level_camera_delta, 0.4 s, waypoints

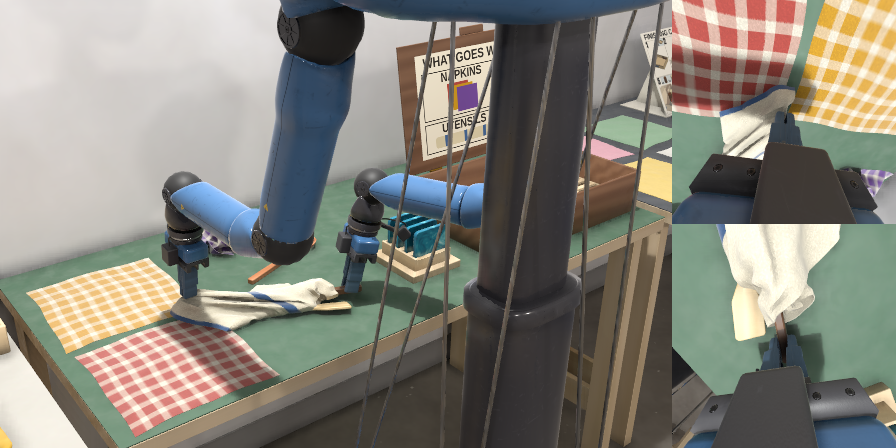R 22 849 1520, -20 98 -6, -29 0 96, 12. L -305 814 1441, -6 100 8, -59 -10 80, 2. Base. Camera 1678, 0 42 91, 100 1 0

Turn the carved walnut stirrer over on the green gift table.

R500500500500500500489 L498499499500500500501 B500500500
